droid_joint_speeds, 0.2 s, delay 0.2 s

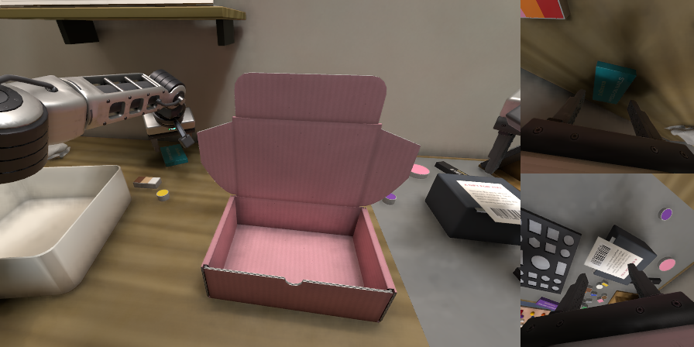R joints 119 64 -98 100 -90 105 -92, 444 -371 141, 16 -22 -96, 81 58 0, 70. L joints 102 16 -120 37 -90 61 -125, 720 286 47, 49 29 -82, -50 86 0, 74. Torso joints 235. Base. Head 3 32. Camera 129 5 330, 85 5 -53, 6 -100 0

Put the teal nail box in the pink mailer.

[0.00, 0.00, 0.00, 0.00, 0.00, 0.00, 0.00, 0.37, -0.02, 0.00, 0.00, -0.02, 0.00, -0.02, 0.00, 0.33, 0.000, 0.000, 0.000, 0.00, 0.00, 0.00]
